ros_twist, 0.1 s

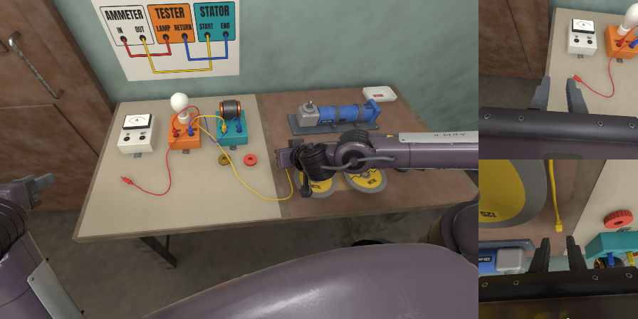R 464 -313 53, 69 -11 -71, 16 99 0, 24. L 484 269 206, 74 -20 -64, -26 -97 1, 24. Base. Head -21 54. Camera 122 -28 598, 55 -21 -81, -36 -93 0

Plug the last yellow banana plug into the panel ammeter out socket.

right_twist: {linear: {x: 0.000, y: 0.000, z: 0.000}, angular: {x: 0.00, y: 0.00, z: 0.00}}
right_gripper: {position: 0.024}
left_twist: {linear: {x: 0.000, y: 0.000, z: 0.000}, angular: {x: 0.00, y: 0.00, z: 0.00}}
left_gripper: {position: 0.024}
cmd_vel: {linear: {x: 0.000, y: 0.000}, angular: {z: 0.00}}
head: {pan: 0.00, tilt: 0.00}
